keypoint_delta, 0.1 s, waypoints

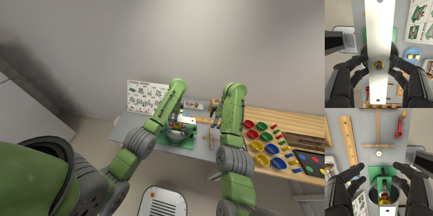R 336 586 395, -1 100 1, -21 0 -98, 65, tips 18 -40 146, 18 40 147, -18 40 146, -18 -40 146. L 71 583 427, -1 100 -1, 21 1 98, 44, tips 19 29 146, 18 -30 146, -18 -30 146, -18 30 146. Base. Camera 821, 0 75 66, 100 0 0

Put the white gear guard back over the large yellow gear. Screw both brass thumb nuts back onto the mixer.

R507500500502501503500500494t500499500i500501500m500500500r500500500 L536523494500499488506500517t500479493i498531488m498530489r498469488 B500500500
